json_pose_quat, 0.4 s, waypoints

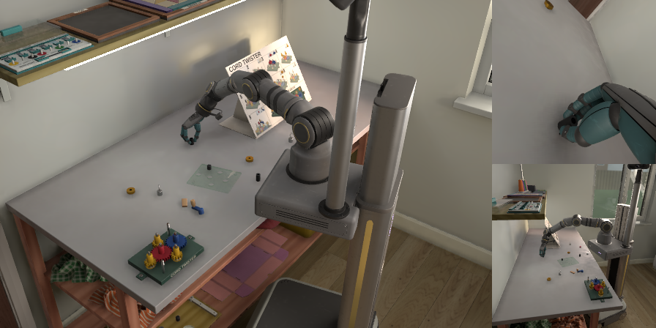R 591 -205 19, 0 0 -100, 76 65 0, 9, tips 13 29 104, 20 51 105, 6 51 105. Base. Camera -271 1338 1110, 31 -76 -57, -92 -38 0
{"arm": {"position": [0.591, -0.205, 0.019], "rotation": [0.000, -0.418, -0.908, 0.000], "gripper": 0.009, "thumb": [0.013, 0.029, 0.104], "index": [0.020, 0.051, 0.105], "middle": [0.006, 0.051, 0.105]}, "base": [0.000, 0.000, 0.000]}

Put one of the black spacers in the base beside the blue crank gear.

{"arm": {"position": [0.589, -0.200, 0.033], "rotation": [-0.002, -0.418, -0.908, 0.000], "gripper": 0.000, "thumb": [0.014, 0.034, 0.103], "index": [0.020, 0.048, 0.105], "middle": [0.006, 0.048, 0.105]}, "base": [0.000, 0.000, 0.001]}
